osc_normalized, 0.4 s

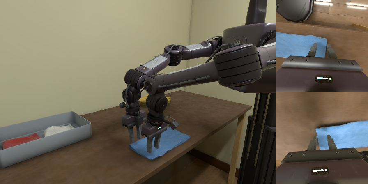R 561 19 856, -10 4 -99, -77 -63 5, 35. L 493 103 855, 1 -10 -100, 78 63 -5, 35. Base. Camera 618 780 1271, -8 -97 -25, -100 8 2

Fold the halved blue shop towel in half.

[0.009, 0.028, -0.135, 0.000, 0.000, 0.000, 0.36, 0.002, 0.031, -0.129, 0.000, 0.000, 0.000, 0.37, 0.000, 0.000, 0.000]
